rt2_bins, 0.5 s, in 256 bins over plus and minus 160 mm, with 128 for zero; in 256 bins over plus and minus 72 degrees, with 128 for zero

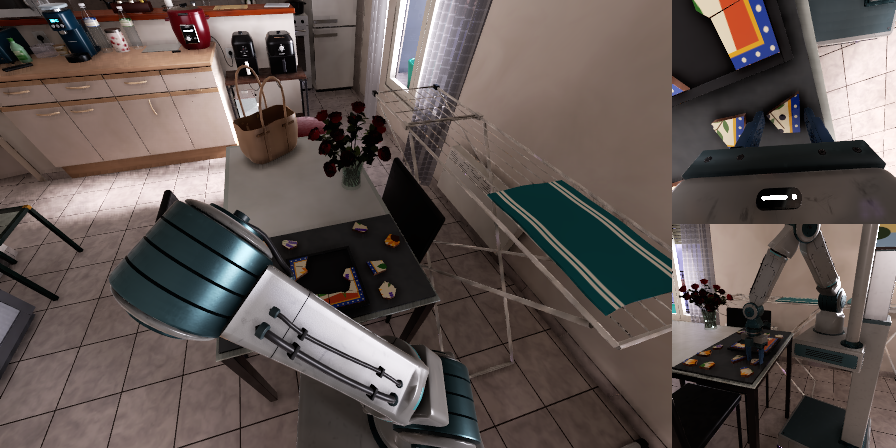R 301 322 778, 1 -1 -100, -100 4 -1, 57. Base. Camera 3 147 1490, 68 -3 -74, -4 -100 0

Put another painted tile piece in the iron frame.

0 128 128 127 129 128 128 159 128 128 128
